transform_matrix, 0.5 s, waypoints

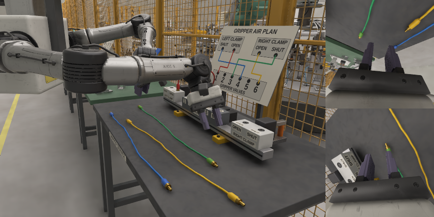R 690 -299 136, 30 -37 -88, -95 -20 -24, 28. L 421 85 134, -18 34 -92, -63 -76 -16, 28. Base. Camera 589 -998 409, -6 95 -31, 100 7 0
right matrix: 0.086 -0.950 0.301 0.690 -0.907 -0.200 -0.371 -0.299 0.412 -0.241 -0.879 0.136; gripper: 0.028
left matrix: 0.759 -0.626 -0.178 0.421 -0.550 -0.764 0.337 0.085 -0.347 -0.158 -0.924 0.134; gripper: 0.028
base: 0.000 0.000 0.000

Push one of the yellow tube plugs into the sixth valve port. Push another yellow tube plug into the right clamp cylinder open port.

right matrix: 0.365 -0.842 0.397 0.727 -0.570 -0.539 -0.620 -0.460 0.737 0.000 -0.676 0.075
left matrix: 0.438 -0.796 -0.418 0.377 -0.571 -0.605 0.554 0.020 -0.694 -0.004 -0.720 0.074
